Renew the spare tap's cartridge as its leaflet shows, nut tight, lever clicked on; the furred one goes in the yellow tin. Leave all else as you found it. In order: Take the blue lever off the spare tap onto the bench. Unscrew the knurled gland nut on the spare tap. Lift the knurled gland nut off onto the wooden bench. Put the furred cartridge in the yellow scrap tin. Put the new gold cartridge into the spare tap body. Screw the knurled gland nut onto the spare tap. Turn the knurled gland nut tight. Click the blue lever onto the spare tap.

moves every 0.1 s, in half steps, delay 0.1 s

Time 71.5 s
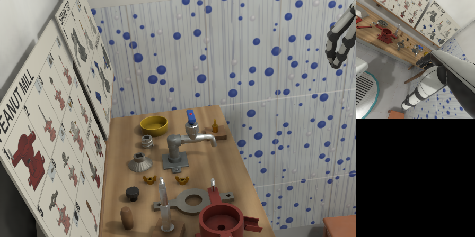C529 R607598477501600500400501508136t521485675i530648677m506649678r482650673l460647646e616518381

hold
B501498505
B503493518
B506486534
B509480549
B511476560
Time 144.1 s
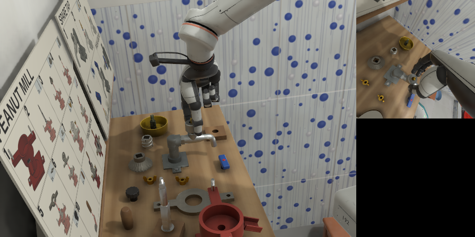C529 R501642492504597474488526596045t521534676i533600678m509600678r486559583l469558575e583523424

R503504517482500498500t500492500i500507500m500507500l500499505
R492502517490500500500r500500505l500500504
R472500508t500502501r500500503l501500502
R456498505r500500503l501500502
R453498519t503504500l501500502
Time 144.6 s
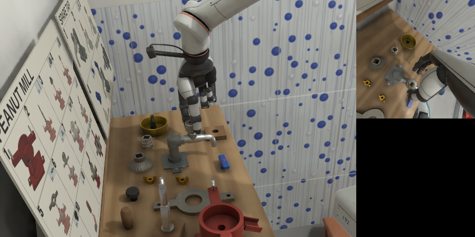C529 R498644495505592462489538592071t518518677i533610678m509610678r486557592l469556582e578526431

R467498538t504508500l500500502
R494498548t502512499l500499502
R521498547t498513499
R543498530t494511499
R556500506t489507499
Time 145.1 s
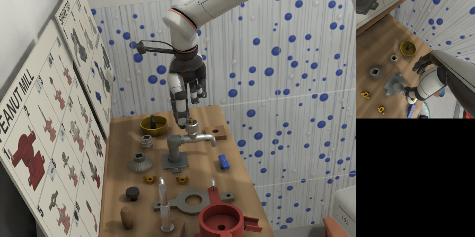C529 R493643504505593463490538592064t533524676i533610678m509610678r486557593l469555585e572531436

R550504476t486501500
R530502455t489494501
R501500447t493488501
R475500454t499486502
R458500477t504487502
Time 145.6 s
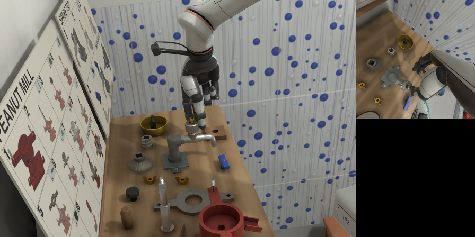C529 R501644497505593463489538592059t511530675i533610678m509610678r486557593l469555585e579526432

R450498504t509493501
R461498529t512501501
R482498545t511508500
R512498548t506513500
R537498539t499515499
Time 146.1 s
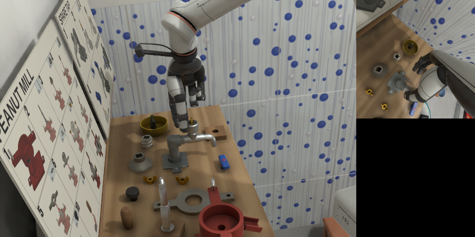C529 R492644501505593463489538592076t528512677i533610678m509610678r486557593l469555585e572530435

R550498513t493513499
R554500487t490508500
R543506462t485501501
R518508446t483490502
R487508444t484481502
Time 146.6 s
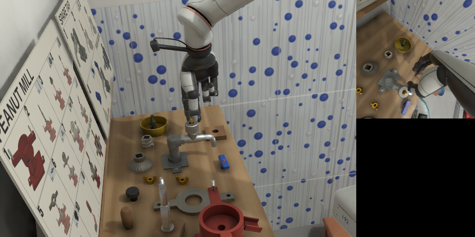C529 R501643502504593463490538592044t526545673i533610678m509610678r486557593l469555585e578527434

R462508457t492475503
R450502487t502480502
R453498519t508491501
R475498540t511501501
R502498549t511510501
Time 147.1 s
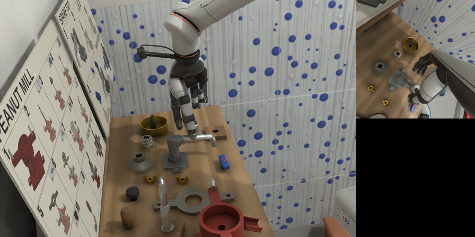C529 R492644497505593463488538592082t513506676i533610678m509610678r486557593l469555585e574529433

R528498543t506517501
R547498528t498522500
R555500500t492520499
R551502474t482517499
R534506458t476513500
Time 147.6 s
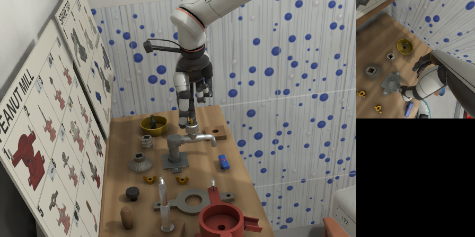C529 R498643502503593462491538592067t548522675i533610678m509610678r486557593l469555585e575529435

R512510453t466508500
R491512465t462503500
R478514477t462497500
R477506483t468501498
R483498484t481506497
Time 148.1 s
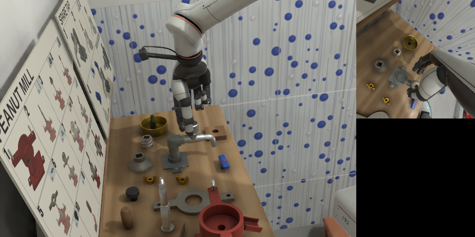C529 R494644493505593463490538592065t513524676i533610678m509610678r486557593l469555585e575528432

R492498488t491506498
R499498496t496504499
Rt503502500
Rt506502501
R504498501502500500500t512501502i500497500m500497500
R507494495508500502500t513500502i500495500m500495500
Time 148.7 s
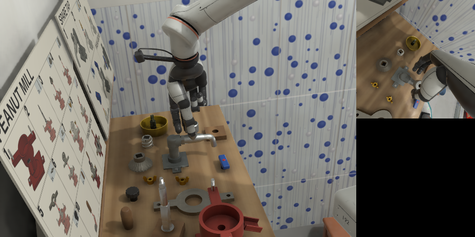C529 R492644492505593463489537592063t507526675i533610678m509610678r486557593l469555585e574528431

R510492490518500502500t510499501i500495500m500495500
R515488487526500503500i500495500m500495500
R516488483528496504500i500495500m500495500
R516488483530480504500t501510499m500497499r500500499l501500499
R516490483529460506500t500502500m500498500r500500501l501500500
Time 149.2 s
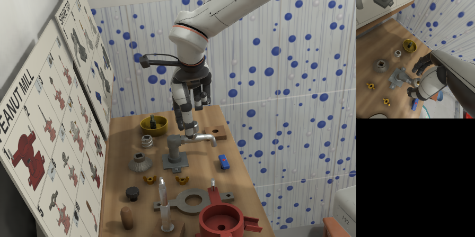C529 R495642490503598482485518597054t521526677i533601678m509601678r486557593l469555585e582523422

R516490485525444507500t500504500
R515492487519436508500t501509499i500495499m500495499r500500499l500500499
R509496494509446506500t502523496i499489498m500489497r500500496l500500496
R504498499503458503500t500501500i500501500m500501500r499500500l500501500
R500498500500468502500t499492502m500506502r500500502l500500502
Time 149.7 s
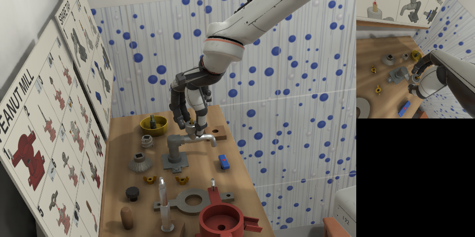C529 R498641488501600500443501582033t522541675i533595677m509595676r486557592l470555583e593519417

R500498502500472502500t498488502i501507501m500508502
R502498502500476502500t499495501i500502501m500502501
R502498502498480502500
R500498500498482502500m500499500
R500500500500482500500t500501500
